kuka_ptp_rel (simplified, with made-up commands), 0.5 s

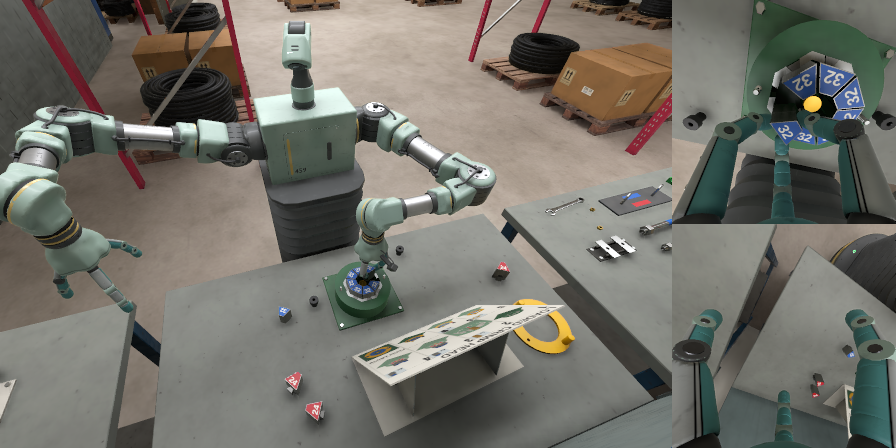R joints -14 112 21 95 -106 115 64, 385 -521 1153, 0 0 -100, 0 100 0, 142, tips 0 -82 147, 71 41 147, -71 41 147. L joints 86 28 -94 122 -129 106 16, 384 86 944, -2 2 -100, 71 -70 -3, 26, tips 0 25 147, 15 -11 147, -15 -12 147. Torso joints 403. Base. Camera 860 -167 1702, -65 21 -73, 30 95 0

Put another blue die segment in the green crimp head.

R: PTP_REL {A1 -0.06, A2 0.03, A3 0.04, A4 -0.02, A5 0.03, A6 -0.02, A7 0.02}
L: PTP_REL {A1 -1.32, A2 -0.03, A3 -0.89, A4 -0.46, A5 -1.28, A6 -1.00, A7 0.23}
L: GRIP(10.6)
